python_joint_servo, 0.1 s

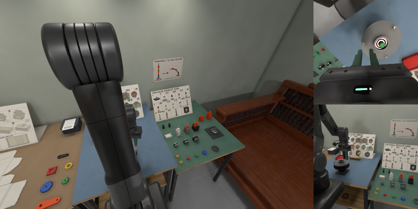R joints -4 20 119 0 42 27, 363 -46 158, 0 0 -100, 39 92 0, 22. Torso joints 482. Base. Camera -87 -29 740, 77 -27 -58, -33 -94 0
arm.servo_j([-0.065, 0.344, 2.074, -0.005, 0.725, 0.466])
arm.gripper.move(0.022)
torso.move(0.482)
base.move(0.000, 0.000, 0.000)

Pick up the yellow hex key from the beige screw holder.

arm.servo_j([-0.061, 0.373, 2.030, -0.005, 0.739, 0.357])
arm.gripper.move(0.062)
